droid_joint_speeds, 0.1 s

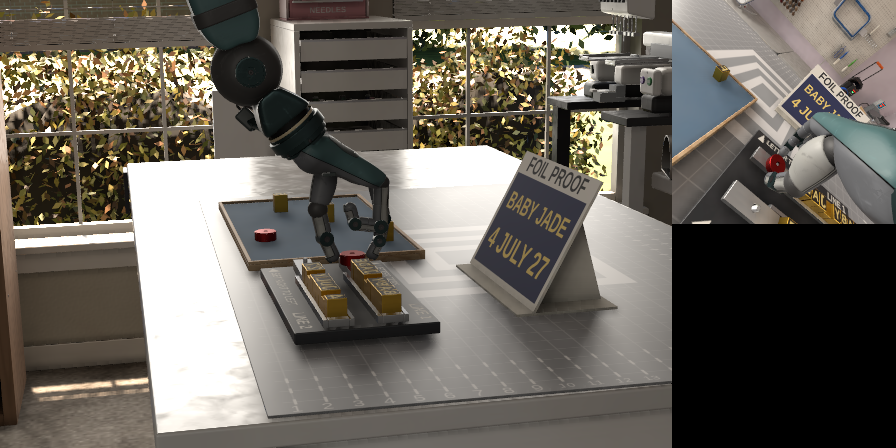R joints 90 75 86 -18 0, 78 -604 46, 0 0 -100, 0 -100 0, 17, tips 16 24 124, 15 70 125, 7 44 70. Torso joints 969. Base. Camera -1124 -362 348, 96 -18 -22, -19 -98 -2

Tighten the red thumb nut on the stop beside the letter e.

[0.00, 0.00, 0.00, 0.00, 0.00, 0.86, -0.063, 0.040, 0.002, 0.063, -0.036, 0.000, 0.000, 0.000, 0.000, 0.000, 0.000, 0.000, 0.00]
